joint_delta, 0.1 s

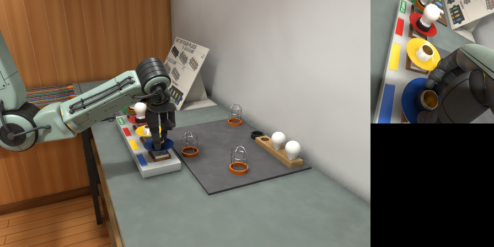R joints 2 3 111 37 -102 -67, 480 107 88, 1 0 -100, 23 97 0, 40, tips 19 26 149, 31 85 150, 8 85 150, -13 49 80. Torso joints 704. Base. Camera 419 -762 512, 15 91 -39, 98 -17 -3

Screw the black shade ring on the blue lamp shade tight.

R500520476514466456498t500501500i500501500m501500500r500500500 B500500500
